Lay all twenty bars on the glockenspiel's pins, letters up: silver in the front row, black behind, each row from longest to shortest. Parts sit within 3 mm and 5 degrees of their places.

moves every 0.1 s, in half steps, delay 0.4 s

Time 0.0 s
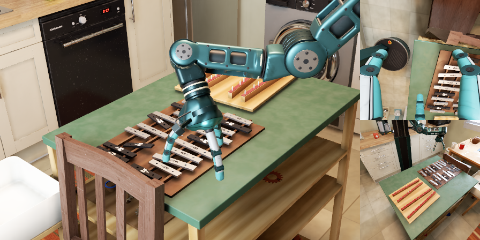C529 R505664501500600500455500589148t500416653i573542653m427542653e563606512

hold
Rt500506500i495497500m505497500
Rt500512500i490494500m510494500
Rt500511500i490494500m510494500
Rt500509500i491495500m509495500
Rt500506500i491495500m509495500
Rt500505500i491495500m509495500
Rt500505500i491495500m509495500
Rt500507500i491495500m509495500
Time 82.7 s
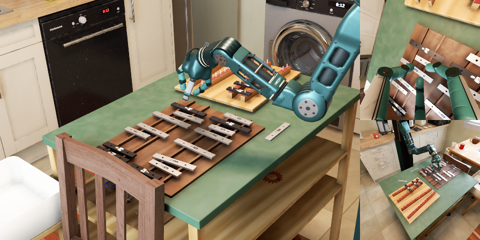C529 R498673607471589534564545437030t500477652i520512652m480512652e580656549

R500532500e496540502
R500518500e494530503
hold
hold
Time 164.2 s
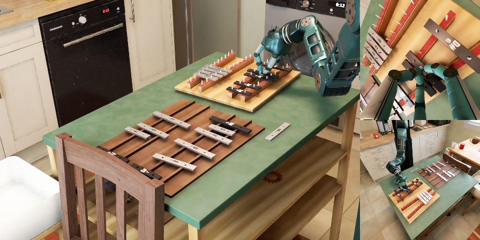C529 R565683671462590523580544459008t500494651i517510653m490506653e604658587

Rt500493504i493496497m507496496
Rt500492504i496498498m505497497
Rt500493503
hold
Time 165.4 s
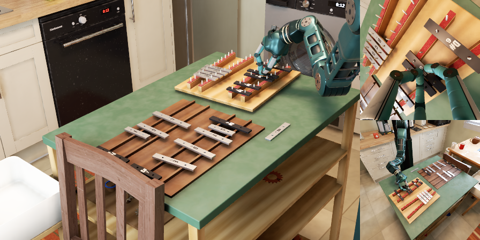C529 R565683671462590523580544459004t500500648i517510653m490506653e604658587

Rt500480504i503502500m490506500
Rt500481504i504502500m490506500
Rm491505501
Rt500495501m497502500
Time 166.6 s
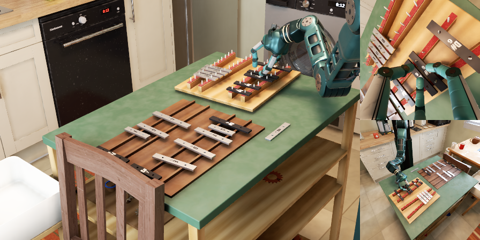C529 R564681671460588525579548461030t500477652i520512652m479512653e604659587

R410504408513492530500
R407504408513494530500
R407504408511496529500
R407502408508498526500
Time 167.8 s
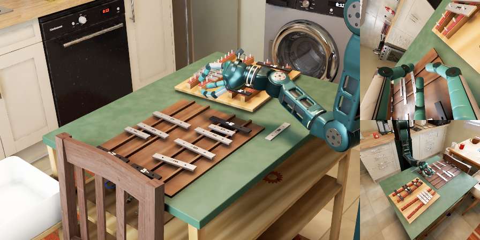C529 R510674621421544542541590482030t500477652i520512652m480512653e602676542

R460500464499502499500
R461502465497502497500
R453500460496504496500
R429500441494506492500
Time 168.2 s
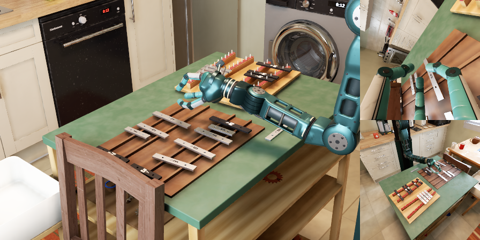C529 R493674605421541546536591480030t500477652i520512652m480512653e600676540

R407504421491504486500
R398502413488502481500
R398500413485500478500
R401498413482496475500
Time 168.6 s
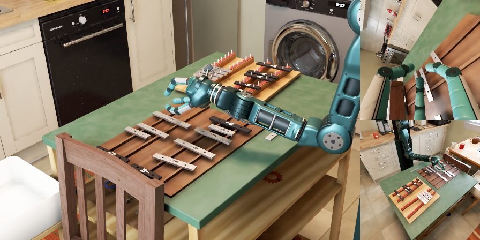C529 R483674597424544547537590477030t500477652i520512652m480512653e596675540

R402498414482494473500
R405500417480490468500
R415508426477488466500
R440528441478490464500
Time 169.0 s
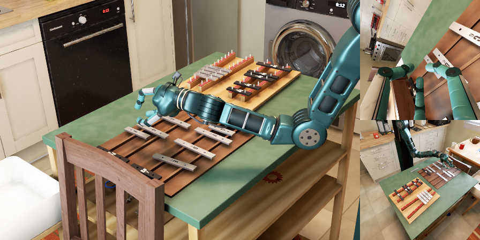C529 R461675578431559543549581468030t500477652i520512652m480512653e577670540

R468544458481492464500
R492544476487494472500
R502532491491496483500
R504516498494498492500
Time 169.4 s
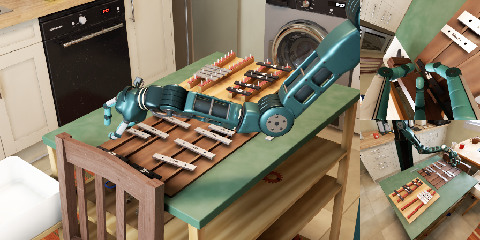C529 R443677561446579529569561462030t500477652i520512652m480512653e553657536

hold
R500500500500500500500
hold
hold
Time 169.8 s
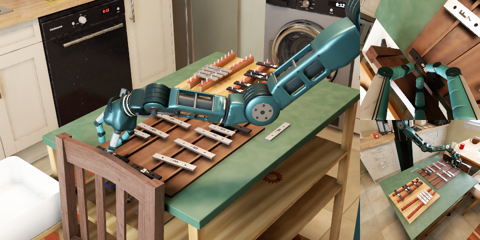C529 R441686555461590520580544460030t500477652i520512652m480512653e544648536

R496504504
R493510507501502501500
R495516506
R499516501
R500516500
R500514500
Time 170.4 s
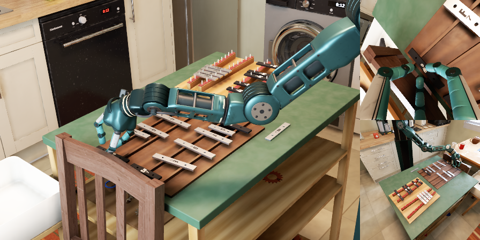C529 R441686556461590519580544460030t500477652i520512652m480512653e543648536

hold
hold
hold
Rt500505500i496498500m505497499
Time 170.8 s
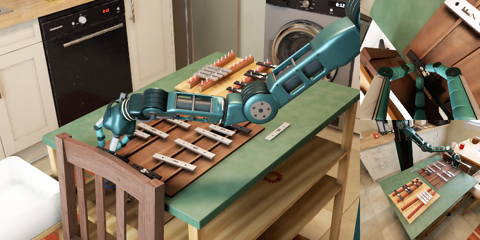C529 R440689556461590520580544459030t500477652i520512652m480512653e543647536

hold
Rt500505500m505497500
Rt500505500i496498500m504498500
Rt500505500i496498500m504498500
Rt500505500i496498500m504497500
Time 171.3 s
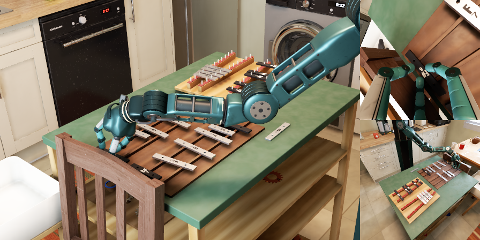C529 R440691556461590520580544459029t500478652i520511652m480511653e543647536

Rt500505500i501500500m504497500
Rt500505500m505497500
R501504501t500505500m505497500
Rt500505500m501500499
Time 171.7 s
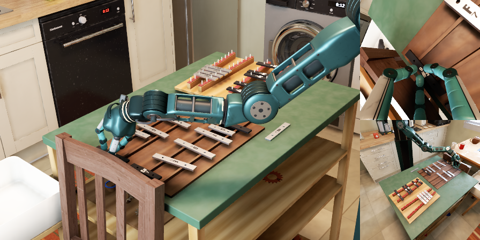C529 R440691556461590520580544459017t500484652i516509653m485509653e543647536

Rt500505500
Rt500502498i496498498m505497497
Rt500506495i488493494m514492493
Rt500512491i480488488m522487486
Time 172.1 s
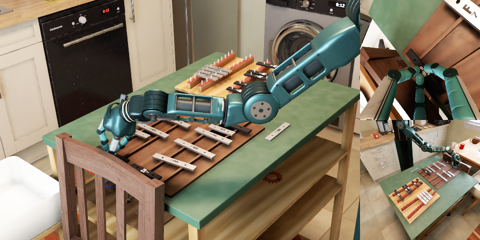C529 R440690556460590520580545459011t500491652i516509653m489506653e543647536

Rt500515490i475485483m527484480
hold
Rt500502499i481489489m521488487
Rt500494504i489494495m513492493
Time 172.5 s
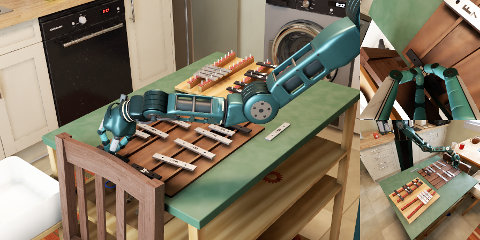C529 R440690556460590520580545459007t500497649i516509652m489506653e543647536

Rt500490506i496497498m507496497
hold
hold
Rt500501500i491495496m510494495
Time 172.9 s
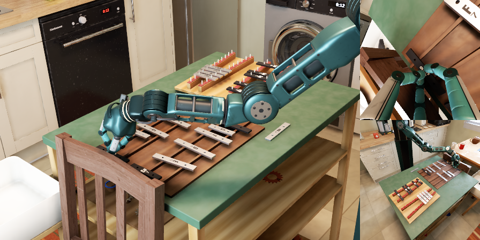C529 R440690556460590520580545459007t500504646i516509652m489506653e543647536

Rt500509494i482490490m519489487
Rt500516490i474485483m527484480
hold
Rt500504498i481489489m521488486
Rt500495503i489494495m513493493
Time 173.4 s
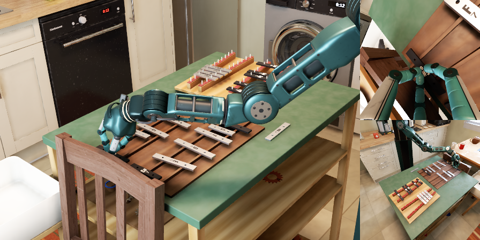C529 R440690556460590520580545459008t500495651i516509652m489506653e543647536

Rt500490505i495497498m506496497
hold
hold
Rt500501500i491495496m510494494
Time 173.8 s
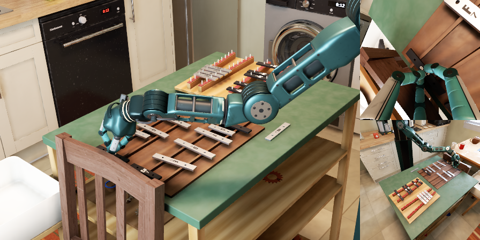C529 R440690556460590520580545459007t500504646i516509652m489506653e543647536

Rt500510495i482490490m519489488
Rt500516490i474485483m527484480
hold
Rt500504497i481489489m521488486
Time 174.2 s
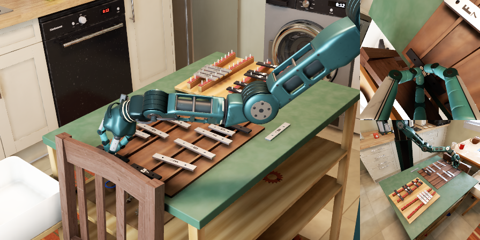C529 R440690556460590520580545459008t500495650i516509652m489506653e543647536

Rt500495503i489494495m513493493
Rt500490505i495497498m506496497
hold
hold
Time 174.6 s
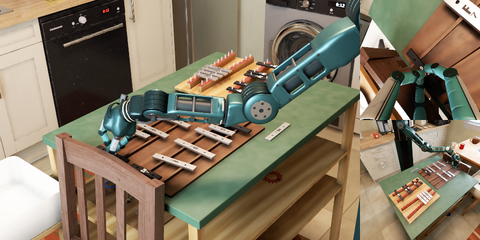C529 R440690556460590520580545459007t500504646i516509652m489506653e543647536

Rt500501500i491495496m510494494
Rt500510495i482490490m519489488
Rt500516490i474485483m527484480
hold
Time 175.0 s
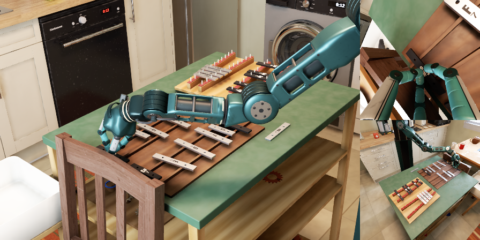C529 R440690556460590520580545459007t500497649i516509652m489506653e543647536

Rt500504498i481489489m521488487
Rt500495503i489494495m513493493
Rt500490505i495497498m506496497
hold
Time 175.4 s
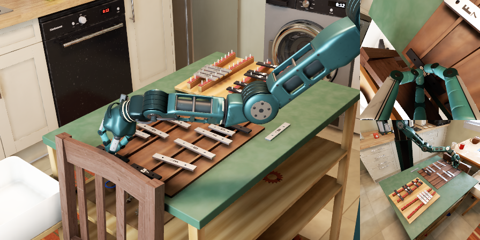C529 R440690556460590520580544459005t500501647i516509652m489506653e543647536

hold
Rt500501500i491495496m510494494
Rt500510495i482490490m519489488
Rt500516490i474485483m527484480
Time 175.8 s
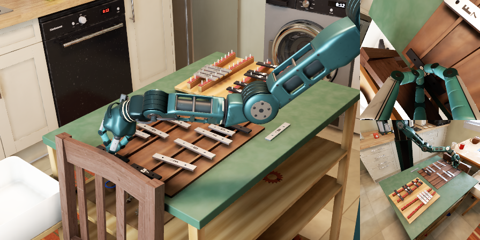C529 R440690556460590520580545459005t500500647i516509652m489506653e543647536

hold
Rt500504498i481489489m521488486
Rt500495503i489494494m513493492
Rt500491506i495497498m506496497
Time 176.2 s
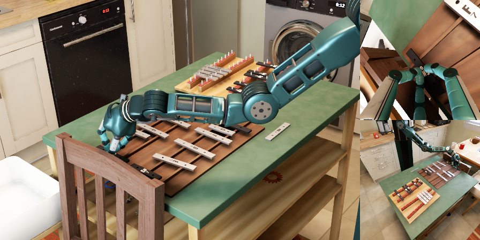C529 R440690556460590520580545459007t500495650i516509652m489506653e543647536

hold
hold
Rt500497501i495497498
R499496501500500503500t500506496i486492493m516491491
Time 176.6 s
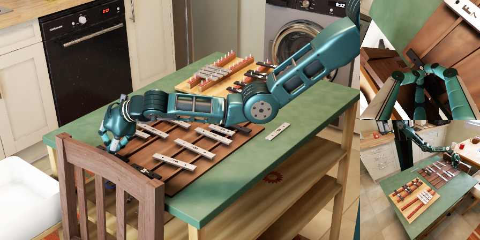C529 R440690556460590520580545459006t500502647i516509652m489506653e543647536

R499478501500502508500t500514491i477487486m524486483
R499456507501504517500t500515490i474485483m527484480
R504438514503508524500t500509494i477487485m524486483
R516430530506512532500t500499500i484491492m516491490
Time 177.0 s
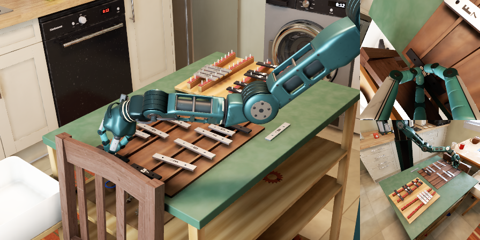C529 R440690556460590520580545459008t500495651i516509652m489506653e543647536

R532430548509514538500t500493504i493496497m508495496
R554444565511514539500t500492505i495497498m506497497
R571462577512514538500
R581478581512512535500t500496502
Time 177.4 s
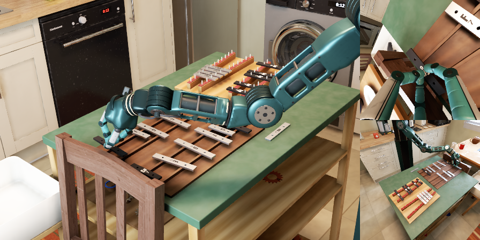C529 R440682558451584523573554457006t500503646i516510653m490506653e547651536

R585486582513508530500t500502498i491495495m510494494
R585492582517506526500t500510494i482490490m519489488
R586494581517502523500t500516490i474485483m527485480
R588494579517498520500
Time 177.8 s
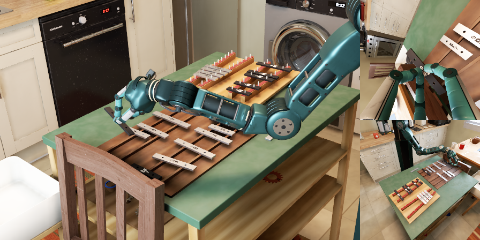C529 R450669571433566534550574455007t500495651i516509653m489506654e561663539

R589492580518494516500t500505497i480489488m520488486
R577496567515494511500t500496502i489493494m512493493
R552498544509494505500t500492505i495497498m506497497
R533496529506496503500t500493504
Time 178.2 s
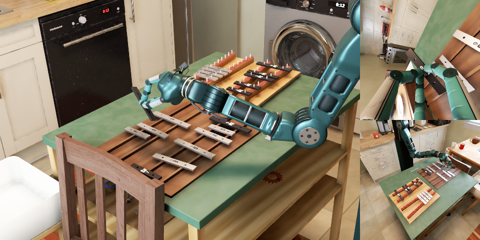C529 R468666589423547542532587462004t500500648i517510653m490506653e580671542

R530496527506496500500
R530498527506496500500
R533498527503496500500t500505497i486492493m514492491
R543496539507494498500t500513492i478487486m523487484
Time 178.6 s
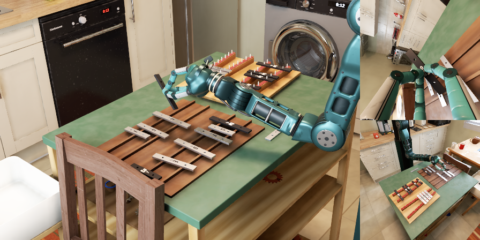C529 R483666602417536543526592472004t500500648i517510653m490506653e593675543

R565498562510490492500t500515490i474485482m527485480
R582500579509488487500t500508496i480488488m521488486
R589502586507488480500t500498501i488493493m513493492
R588504588506488476500t500492504i495497497m506497497
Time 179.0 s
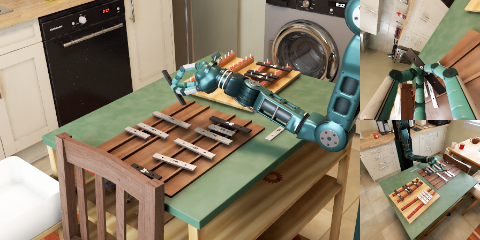C529 R490665608416534541527594477007t500495650i517510653m490506653e596675543

R588508588503490470500
R588510585500494467500i495497498
R589510583495496466500t500500501i492496496m509495495
R591510582491498468500t500509495i483490490m518490488
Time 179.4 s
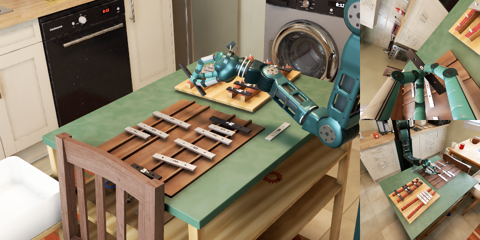C529 R506665624416539537537592486005t500501648i517510653m490506653e598675548

R592510580488500468500t500516490i474485483m526485480
R592512577487502467500t500512492i476486485m524486482
R593512579486506468500t500503498i484491491m517490489
R590512576486508471500t500494503i492495496m509495495
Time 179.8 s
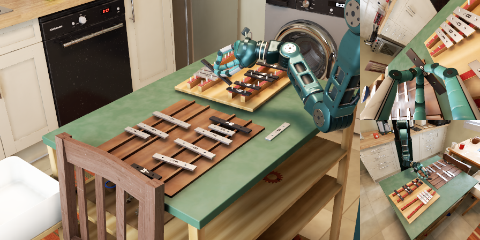C529 R526668642425558532557581488008t500495650i517510653m490506653e598671563

R584514571487508475500t500492504i495497498m506497497
R575516563486508479500
R562520551486508482500
R549522536489506485500t500501500i492495496m509495495
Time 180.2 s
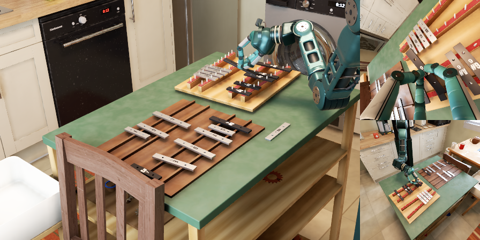C529 R544670657439574527572567482006t500502646i516510653m490506653e602663580

R535522524492504490500t500509495i483490490m518490488
R522516512495504493500t500515490i474485483m526485480
R509508505t500512492i476486484m524486482
Rt500503499i483490491m517490489
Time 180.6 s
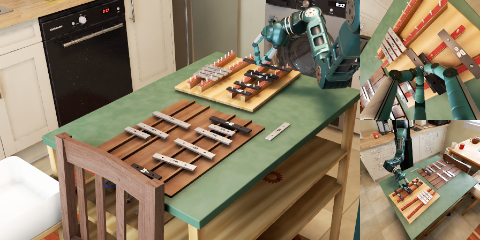C529 R562674672453586521581551471007t500495650i517510653m490506653e606654593

Rt500494504i492495496m509495495
Rt500492505i495497498m506497497
Rt500493503
Rt500496502
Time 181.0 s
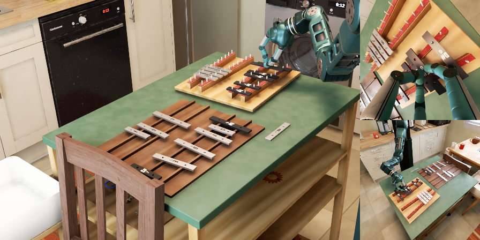C529 R569679676460590518583544466005t500502646i517510653m490506653e607651596

Rt500501499i491495495m510494494
Rt500510495i482489490m519489488
Rt500516490i474485482m526485480
Rt500512492i476486484m524486482
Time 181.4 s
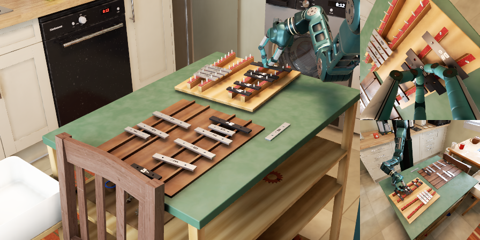C529 R569679676460590518583543466007t500496650i517510653m490506653e607651596

Rt500503498i483490491m517490489
Rt500494503i492495496m509495495
Rt500492504i495497498m505497498
hold
